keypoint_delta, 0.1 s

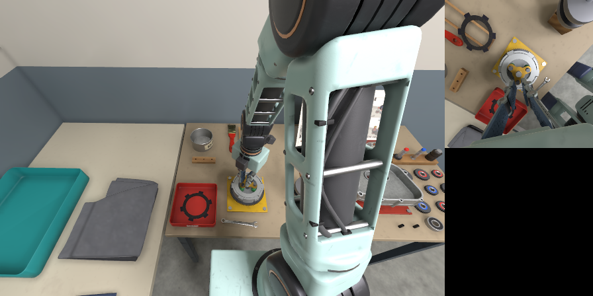R 83 612 355, 0 100 0, 77 0 -64, 16. Base. Camera 752, 0 77 63, 100 0 0

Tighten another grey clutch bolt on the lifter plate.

R507500500493500487507500515 B500500500
